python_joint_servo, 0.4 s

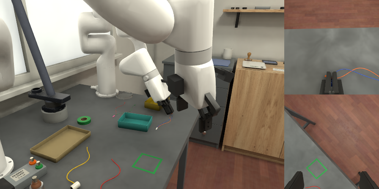R joints -12 16 32 109 1 50 -25, 578 -131 187, 6 19 -98, 69 -72 -10, 89. L joints 62 17 -37 166 5 -30 19, 434 211 29, 53 -5 -84, -8 -100 0, 2. Camera 629 -611 427, -34 87 -37, 93 36 1
right.servo_j([-0.209, 0.273, 0.565, 1.909, 0.024, 0.874, -0.439])
right.gripper.move(0.089)
left.servo_j([1.080, 0.299, -0.638, 2.899, 0.093, -0.525, 0.333])
left.gripper.move(0.002)

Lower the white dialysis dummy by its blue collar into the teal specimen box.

left.servo_j([1.246, 0.166, -0.752, 2.911, 0.293, -0.431, 0.140])
left.gripper.move(0.000)
